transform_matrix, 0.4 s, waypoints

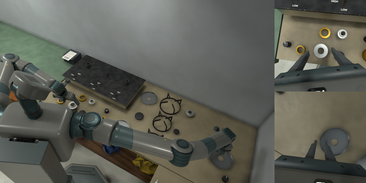R 140 -942 898, 0 0 -100, 9 -100 0, 30. L 457 35 920, 31 -6 -95, -17 -98 0, 98. Base. Camera -449 -463 2116, 66 2 -75, 7 -100 4
right matrix: 0.996 0.090 -0.002 0.140 0.090 -0.996 0.000 -0.942 -0.002 0.000 -1.000 0.898; gripper: 0.030
left matrix: 0.936 -0.174 0.307 0.457 -0.165 -0.985 -0.056 0.035 0.312 0.002 -0.950 0.920; gripper: 0.098
base: 0.000 0.000 0.000

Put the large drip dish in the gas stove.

right matrix: 0.996 0.089 -0.002 0.145 0.089 -0.996 0.000 -0.938 -0.002 0.000 -1.000 0.882
left matrix: 0.936 -0.173 0.307 0.457 -0.165 -0.985 -0.055 0.035 0.312 0.001 -0.950 0.920
